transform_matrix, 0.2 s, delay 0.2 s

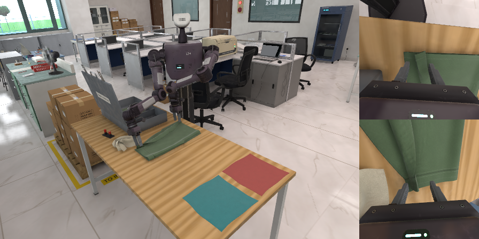R 573 -356 846, 31 23 -92, 74 56 39, 53. L 233 -84 840, 9 7 -99, 80 59 11, 46. Base. Camera 1911 -95 1674, -90 2 -44, 4 100 -5
right matrix: -0.603 0.737 0.307 0.573 0.798 0.555 0.234 -0.356 0.001 0.386 -0.922 0.846; gripper: 0.053
left matrix: -0.598 0.796 0.090 0.233 0.801 0.594 0.071 -0.084 0.003 0.115 -0.993 0.840; gripper: 0.046
base: 0.000 0.000 0.000

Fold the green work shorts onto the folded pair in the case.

right matrix: -0.599 0.781 0.177 0.571 0.801 0.584 0.134 -0.350 0.002 0.222 -0.975 0.886; gripper: 0.070
left matrix: -0.598 0.801 0.031 0.242 0.801 0.598 0.026 -0.078 0.002 0.040 -0.999 0.876; gripper: 0.070
